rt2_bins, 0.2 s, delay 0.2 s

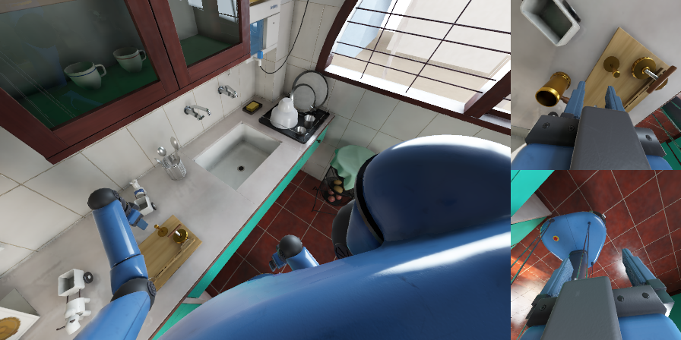R 174 -211 852, -1 0 -100, 0 -100 0, 94. L 572 259 953, 0 0 -100, -72 -69 0, 40. Base. Camera 95 -36 1703, 52 -29 -80, -48 -88 0

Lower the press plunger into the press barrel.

0 128 128 128 128 128 128 0 125 118 126 129 127 139 147 128 128 128
